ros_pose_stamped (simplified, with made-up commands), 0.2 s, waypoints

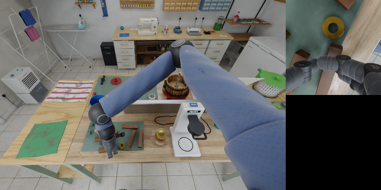R 413 188 49, 6 10 -99, -93 -35 -9, 14, tips 0 -34 176, 15 -14 155, -15 19 178. Base. Head 0 46. Camera 138 -2 806, 69 0 -72, 0 -100 0
pose: {position: {x: 0.4133, y: 0.1882, z: 0.0486}, orientation: {x: -0.823, y: 0.566, z: 0.004, w: 0.056}}
gripper: {position: 0.0145}
thumb: {thumb_x: 0.0000, thumb_y: -0.0344, thumb_z: 0.1764}
index: {index_x: 0.0152, index_y: -0.0137, index_z: 0.1555}
middle: {middle_x: -0.0152, middle_y: 0.0190, middle_z: 0.1782}
base: {forward: 0.0000, left: 0.0000, turn_left: 0.000}
head: {pan: 0.000, tilt: 0.803}

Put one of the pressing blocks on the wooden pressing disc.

pose: {position: {x: 0.4145, y: 0.1851, z: 0.0472}, orientation: {x: -0.845, y: 0.532, z: 0.007, w: 0.056}}
gripper: {position: 0.0143}
thumb: {thumb_x: 0.0000, thumb_y: -0.0345, thumb_z: 0.1763}
index: {index_x: 0.0152, index_y: -0.0139, index_z: 0.1555}
middle: {middle_x: -0.0152, middle_y: 0.0189, middle_z: 0.1782}
